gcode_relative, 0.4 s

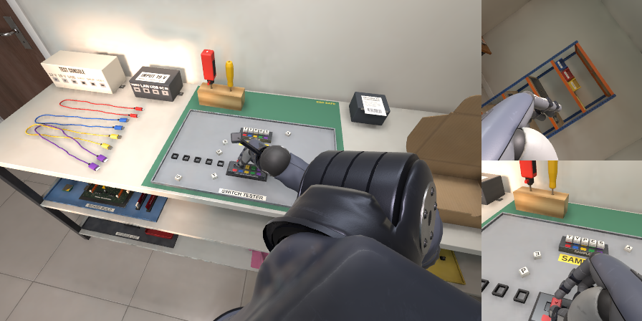R 388 -431 910, 49 20 -85, 38 -93 0, 1, tips 15 35 124, 16 59 126, 6 44 68, -10 41 60, -22 40 54. L 580 296 1396, 96 -24 13, -24 -97 -3, 96, tips 15 12 123, 21 -106 124, 4 -106 125, -13 -107 122, -28 -104 102. Base. Head -52 50. Camera 97 -61 1479, 39 -50 -77, -79 -61 0

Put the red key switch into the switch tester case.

T1 G91 G1 X10.6 Y-0.1 Z-16.4 A0.1 B0.1 C1.1 S0.0
